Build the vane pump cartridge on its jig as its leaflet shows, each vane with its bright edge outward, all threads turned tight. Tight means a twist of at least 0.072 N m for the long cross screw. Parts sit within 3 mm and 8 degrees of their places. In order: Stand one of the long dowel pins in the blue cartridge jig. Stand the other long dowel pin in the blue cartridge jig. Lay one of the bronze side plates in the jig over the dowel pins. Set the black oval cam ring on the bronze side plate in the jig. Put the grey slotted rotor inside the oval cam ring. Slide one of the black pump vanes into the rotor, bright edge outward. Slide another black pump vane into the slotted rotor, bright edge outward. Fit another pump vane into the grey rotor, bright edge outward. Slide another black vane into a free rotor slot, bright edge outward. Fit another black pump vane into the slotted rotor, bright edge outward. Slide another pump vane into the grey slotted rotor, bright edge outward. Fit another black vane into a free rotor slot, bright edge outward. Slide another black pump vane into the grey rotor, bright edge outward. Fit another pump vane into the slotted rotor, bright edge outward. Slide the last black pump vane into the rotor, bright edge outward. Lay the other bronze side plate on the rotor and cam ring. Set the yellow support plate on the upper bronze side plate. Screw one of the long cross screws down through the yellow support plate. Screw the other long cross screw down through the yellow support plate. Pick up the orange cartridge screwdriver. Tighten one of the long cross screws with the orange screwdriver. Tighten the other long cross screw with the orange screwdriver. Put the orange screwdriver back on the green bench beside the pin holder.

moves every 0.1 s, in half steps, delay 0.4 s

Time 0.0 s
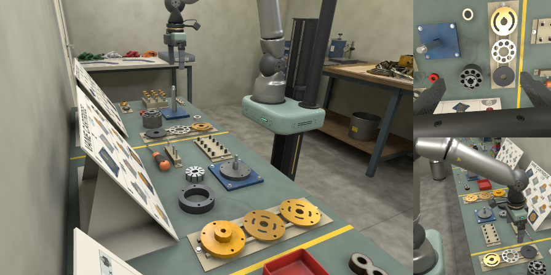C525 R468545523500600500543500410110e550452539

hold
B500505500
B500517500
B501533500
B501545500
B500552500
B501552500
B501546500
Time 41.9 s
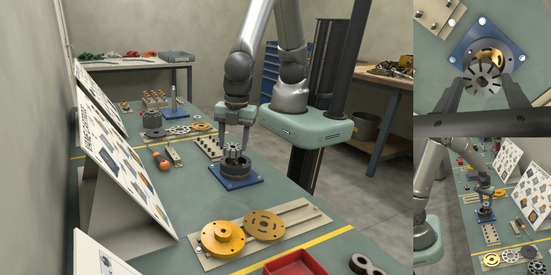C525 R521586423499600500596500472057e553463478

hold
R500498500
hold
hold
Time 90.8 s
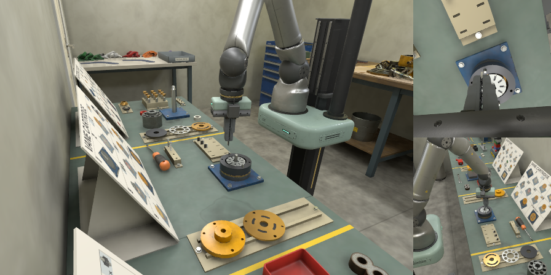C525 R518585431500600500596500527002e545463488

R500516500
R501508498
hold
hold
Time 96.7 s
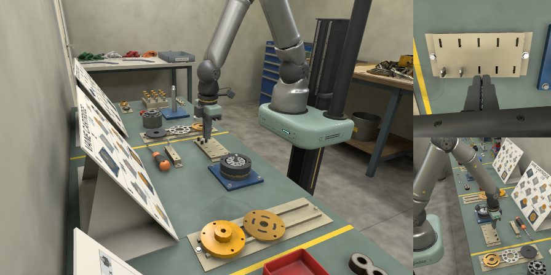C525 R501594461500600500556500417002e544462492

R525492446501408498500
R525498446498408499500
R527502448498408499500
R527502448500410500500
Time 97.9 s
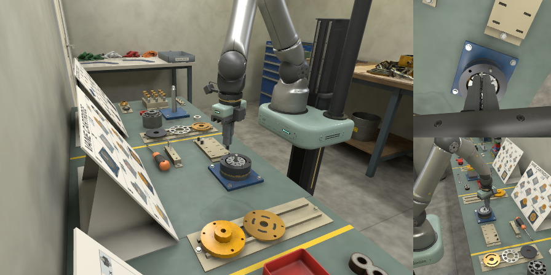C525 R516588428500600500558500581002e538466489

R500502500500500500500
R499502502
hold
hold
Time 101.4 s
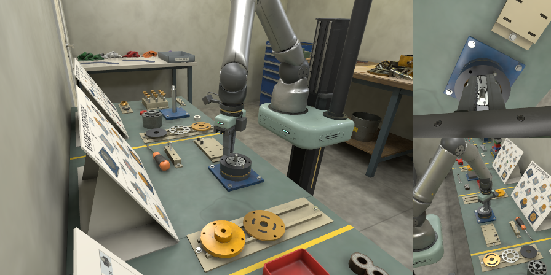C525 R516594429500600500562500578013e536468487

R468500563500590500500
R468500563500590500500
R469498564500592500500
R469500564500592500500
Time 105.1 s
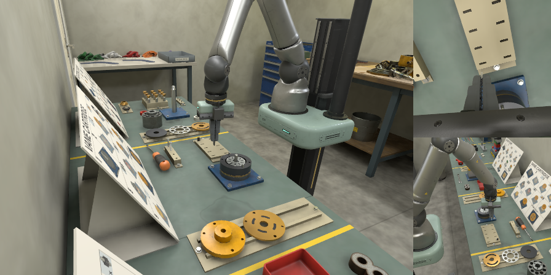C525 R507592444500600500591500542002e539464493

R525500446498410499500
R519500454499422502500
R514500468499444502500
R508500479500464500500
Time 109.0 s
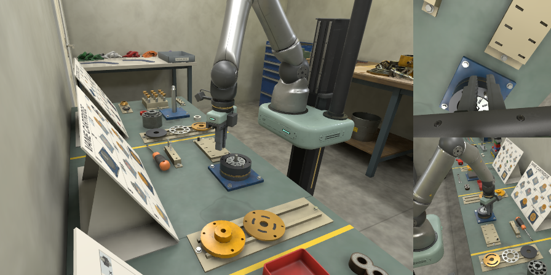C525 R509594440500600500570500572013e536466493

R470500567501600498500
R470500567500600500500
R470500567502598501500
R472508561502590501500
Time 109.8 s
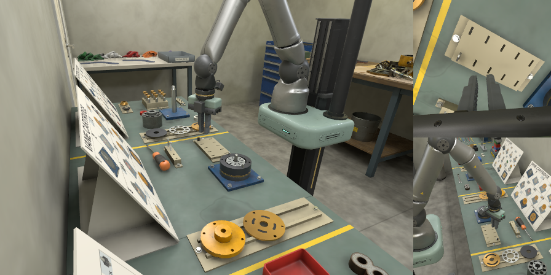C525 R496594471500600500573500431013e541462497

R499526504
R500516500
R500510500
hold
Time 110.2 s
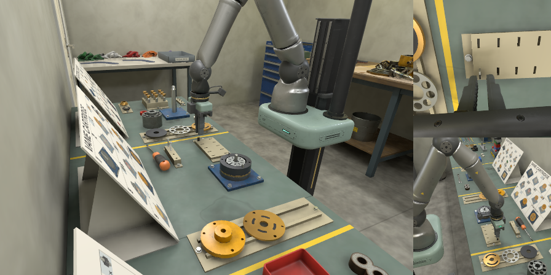C525 R493602478500600500541500409013e535466496

hold
hold
R500500500500500500487
hold
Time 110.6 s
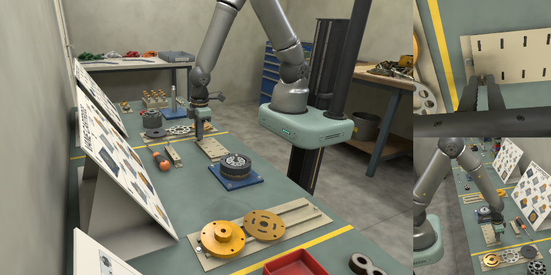C525 R493605478500600500541500409013e534467495

hold
hold
R500492500
R500480500
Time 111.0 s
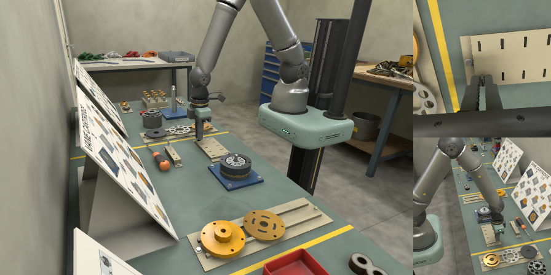C525 R493605478500600500541500409002e534467495

R502466494500492500500
R505452486500478500500
R511450476500458500500
R516462465500438500500
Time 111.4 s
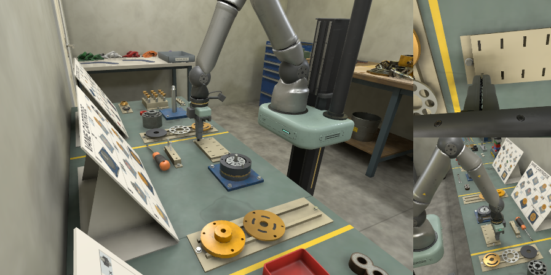C525 R493603478500600500541500409002e535466496

R520478453501422498500
R523492445501410498500
R525500444500406500500
R525500444499406502500
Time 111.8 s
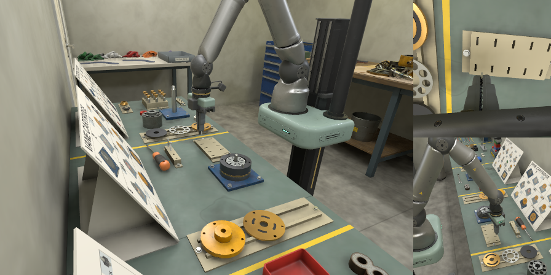C525 R495593473500600500567500426002e542461498

R525500444498404499500
R525500444498404499500
R525500444500404500500
R527500443500404500500
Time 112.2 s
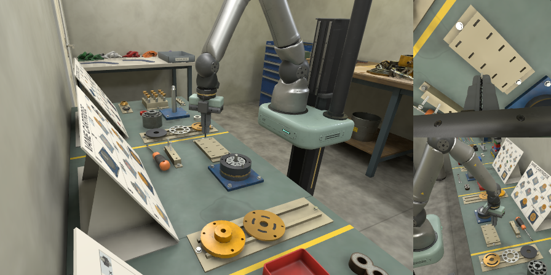C525 R501592460500600500599500488002e542462497

R526500442500404500500
R525500444500404500500
R525500444498404499500
R525502444498404499500
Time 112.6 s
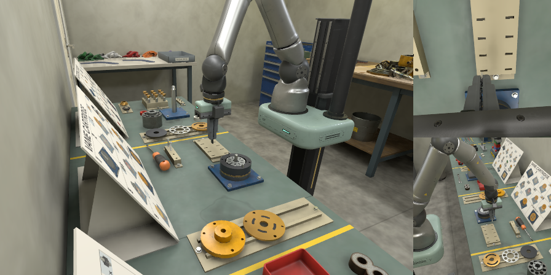C525 R506592447500600500580500560002e538464496

R525500444499404502500
R526500442499404502500
R525500446500410500500e464532488
R520500453500418500500e466532489
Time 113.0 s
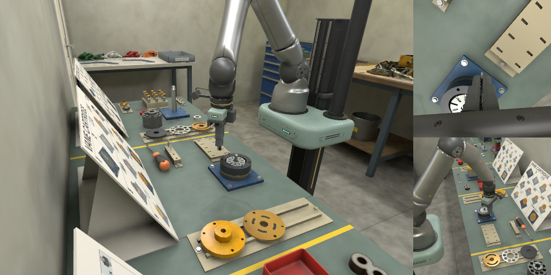C525 R511592435500600500518500598002e532469494

R515500464498436499500e476526489
R512500474498456499500
R506500485500474500500
R504502495
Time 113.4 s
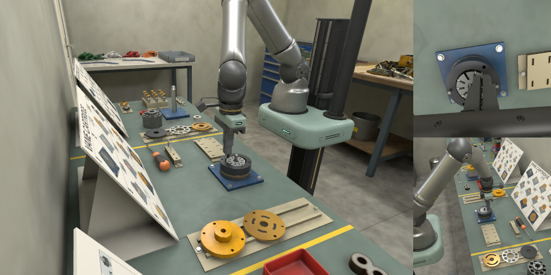C525 R516592423500600500450500587002e525475491

hold
hold
hold
R500502500
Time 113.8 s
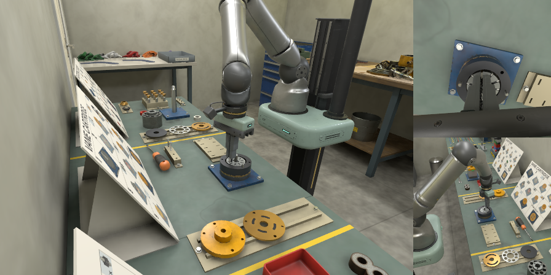C525 R518592419500600500432500574002e523477490

R499506502
R499510502
R500512500
R500508500
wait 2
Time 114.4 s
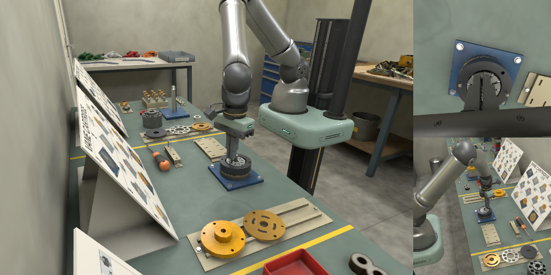C525 R518593419500600500433500574002e523478489

hold
R500508500
R500514500
R500514500
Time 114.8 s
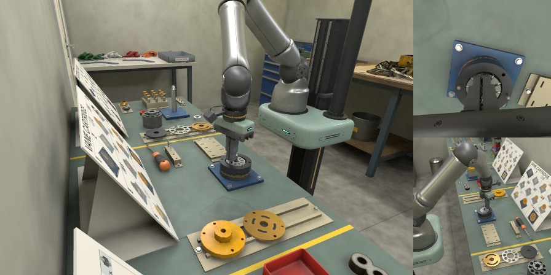C525 R518595419500600500433500574002e522478489

R500508500
R500504500
R500502500500500500511
hold
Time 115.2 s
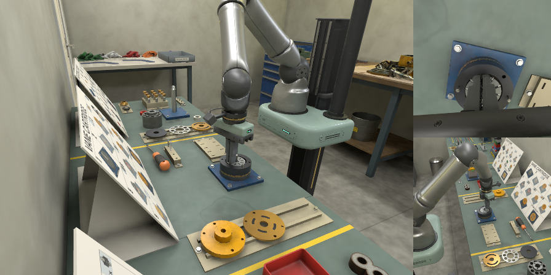C525 R518597419500600500433500574002e522480488

hold
hold
hold
hold
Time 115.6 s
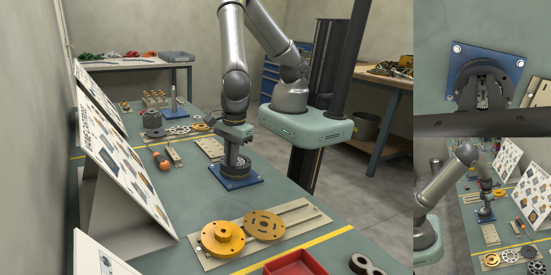C525 R518598419500600500433500574013e521480488

R500486500
R500474500
R500472500
R501476498500504500540
R503484492500516500540
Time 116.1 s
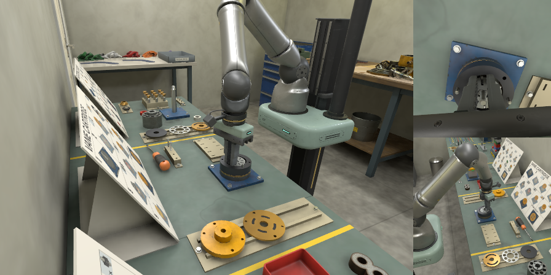C525 R518596419500600500433500574013e522479488

R505494484500530500540
R507500470500550500540
R511502461500570500540
R513500455500584500515
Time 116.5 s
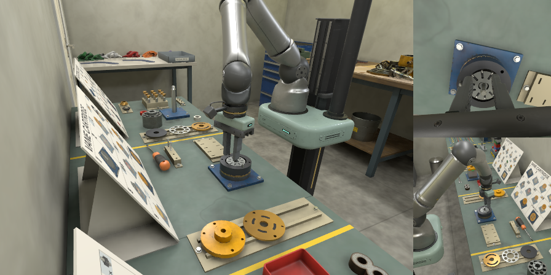C525 R518591418500600500437500578053e524477489

R514500451500592500500
R515500449500596500500
R515500449500598500500
R514500451500598500500
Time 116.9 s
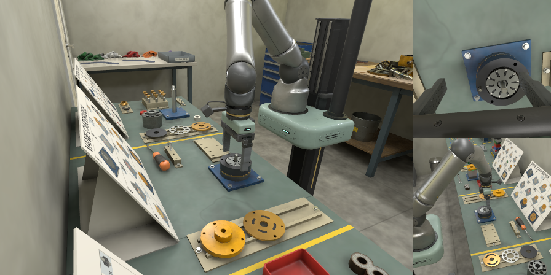C525 R520591410500600500483500598108e529476481

R515500449500596500500
R515500449500596500500
R515500449500596500500
R515500449500596500500
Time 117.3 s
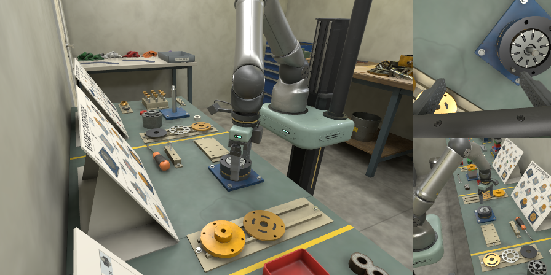C525 R523591399500600500555500584108e536477469

R515500449500596500500
R515500449500596500500
R515502449500596500500
R515512449500596500500
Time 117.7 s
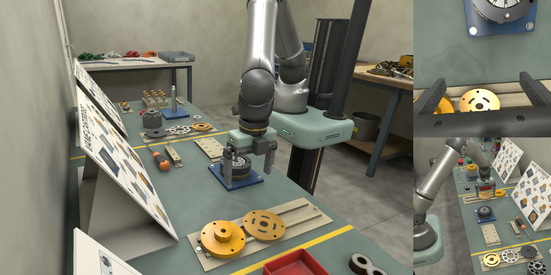C525 R527591387500600500597500524108e543480459

R514524451500596500500
R513538455502586501500
R511546461499574502500
R509542472499554502500
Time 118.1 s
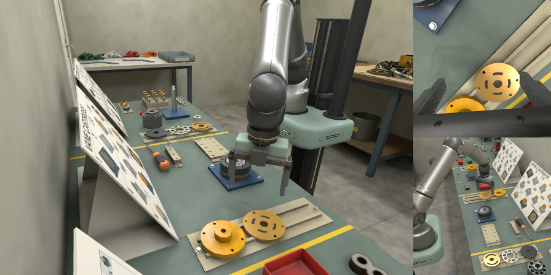C525 R530592376501600500587500451108e551484449

R505532484500534500500
R503520492500518500500
R500510497
R500504500
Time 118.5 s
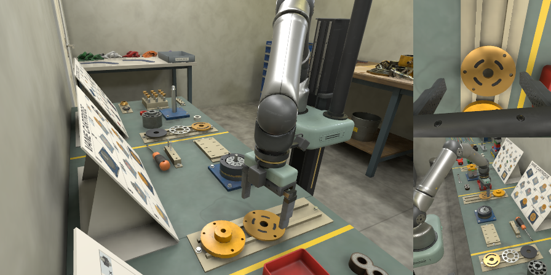C525 R532601367500600500548500412108e556493439

R500502500
hold
hold
R500506500
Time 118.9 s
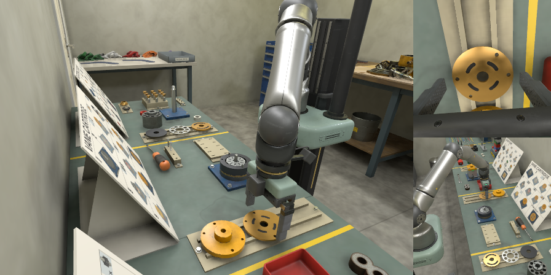C525 R533604366500600500540500409108e557496437

R503510500
R503514500
R500512500
R500510500
R500506500
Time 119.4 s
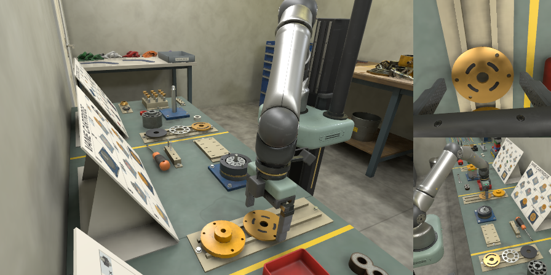C525 R533606366500600500541500409108e557496437

hold
R500500500500500500460
R500500500500500500460
R500500500500500500460
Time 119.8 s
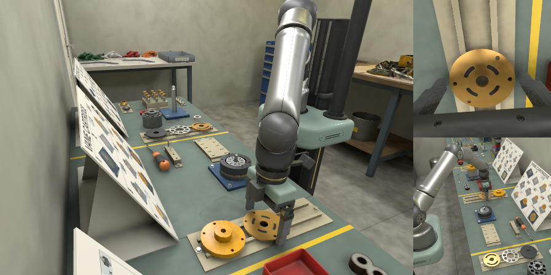C525 R533608366500600500541500409108e557497436

R500500500500500500490
R500500500500500500490
R500500500500500500490
hold
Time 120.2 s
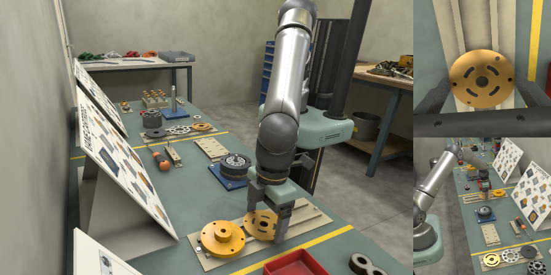C525 R533608366500600500541500409095e557497436

hold
R500490500
R499478502
R496460515
R493448532
R488444553
R485450571
R481462586
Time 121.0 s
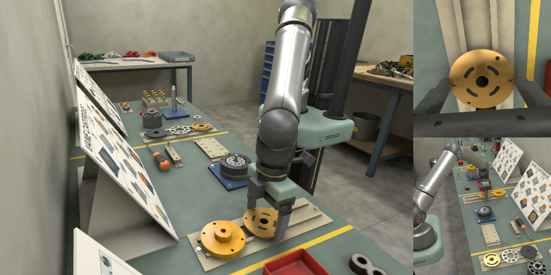C525 R533603367500600500541500409095e557494438

R481474596
R480486597
R480494597
R480500597
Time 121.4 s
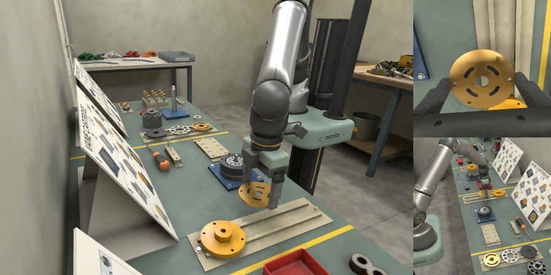C525 R530593383500600500541500409095e557480450

R479500594
R481498586
R485498574
R489498554
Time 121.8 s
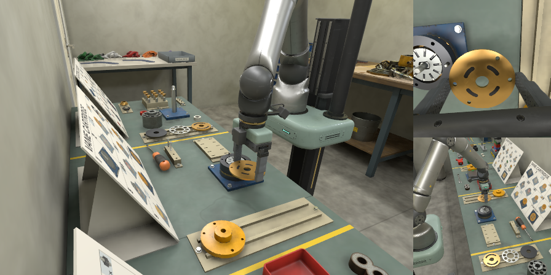C525 R526591405500600500541500409095e556470462

R492500534
R495508516
R499514504
R500512500
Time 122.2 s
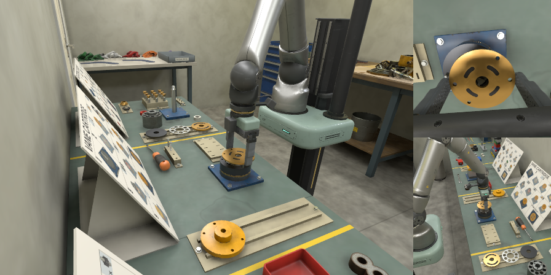C525 R523591421500600500541500409095e556465471

R500506500
R500502500
hold
hold
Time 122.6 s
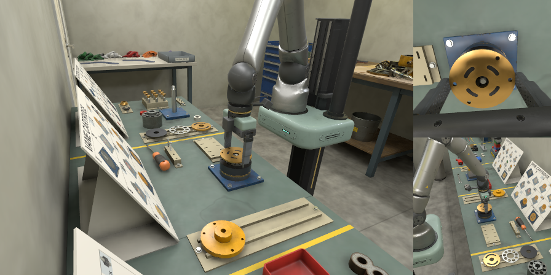C525 R522594423500600500541500409095e555465471

R500500500
R500504500
R500508500
R500508500
hold
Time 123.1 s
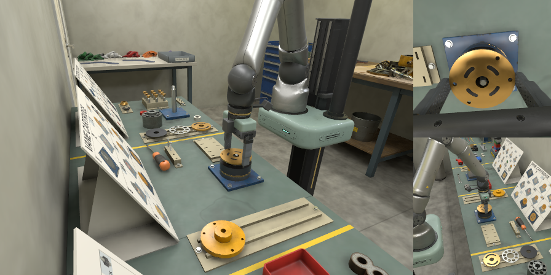C525 R522594423500600500541500409095e554466471

hold
R500500500
hold
hold
